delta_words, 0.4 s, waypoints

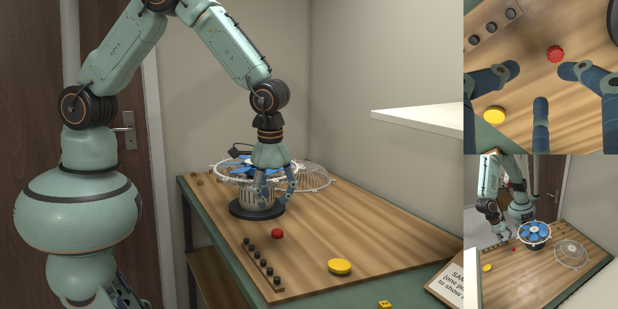R 83 357 885, 0 100 8, 67 -6 74, 44, tips 0 -33 147, 25 14 146, -25 14 146. Base. Camera 494, -1 27 96, 100 3 0

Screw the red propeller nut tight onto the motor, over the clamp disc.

R right 20 down 70 away 26 ccw 18 tipright 2 open 2t500502499i503501500m498501500
